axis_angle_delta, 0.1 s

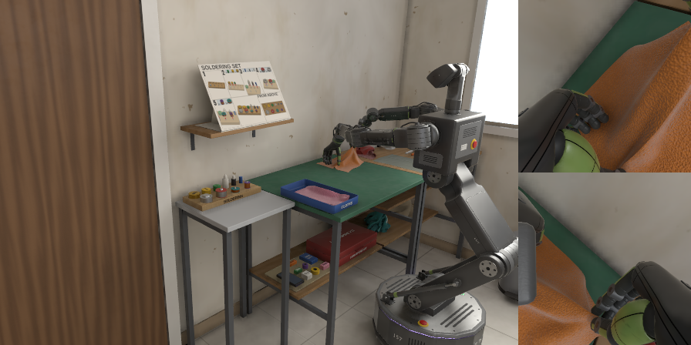R 669 -157 98, 0 -1 -100, 98 17 -1, 0, tips 15 37 125, 22 51 126, 4 51 127, -13 47 122, -28 49 110. L 667 6 22, -17 3 -99, -97 16 17, 61, tips 15 -9 125, 21 -85 125, 4 -84 125, -13 -85 122, -27 -87 110. Base. Camera -853 1781 711, 74 -59 -31, -62 -78 0

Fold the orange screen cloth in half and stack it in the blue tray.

right position: 0.0 0.0 0.0; thumb: 0.1 2.1 -0.8; index: -0.2 -1.1 -0.5; middle: 0.1 -0.8 -0.4; ring: 0.0 0.0 0.0; little: 0.0 0.1 0.0
left position: -0.5 0.0 -0.1; rotation: 0.27 0.96 -0.06 0.4; gripper: 6.0; thumb: 0.0 0.0 0.0; index: 0.0 0.1 0.0; middle: 0.0 0.0 0.0; ring: 0.0 0.0 0.0; little: 0.0 0.0 0.0
base: 0.0 0.0 0.0
